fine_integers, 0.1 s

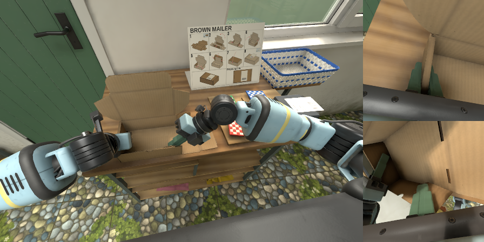R 455 -26 44, -1 72 -69, -8 -69 -72, 0. L 528 151 25, 66 -3 -75, -3 -100 1, 9. Base. Head -10 50. Camera 207 -14 472, 63 -11 -77, -18 -98 0
45549,-2607,4427,-23334,903,529,0,52816,15086,2514,29257,-420,10958,930,0,0,0,-1785,8813

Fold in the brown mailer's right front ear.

46440,-3725,8318,-23325,892,519,0,52829,15231,2209,29222,-347,11095,691,-8,-9,0,-1767,8784
